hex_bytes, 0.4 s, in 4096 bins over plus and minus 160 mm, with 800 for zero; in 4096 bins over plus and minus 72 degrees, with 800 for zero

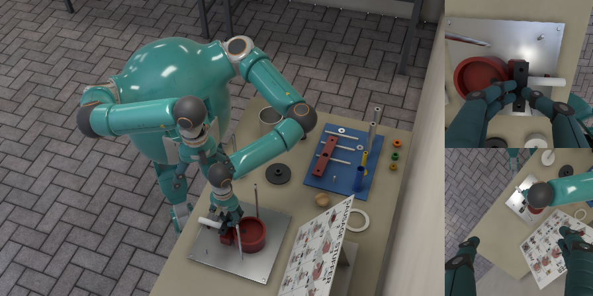R -146 1012 747, 0 100 0, 92 0 39, 126, tips 0 -75 146, 12 74 147, -12 74 147. L -116 1368 836, 0 100 0, -92 0 39, 7, tips 0 13 144, 12 -12 145, -12 -12 145. Base. Camera 1463, -7 77 63, 100 10 0

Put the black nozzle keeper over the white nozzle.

8008008008008008000008008008008008008008008008008007FC871800800800FFF800800800800800800800800800800800800
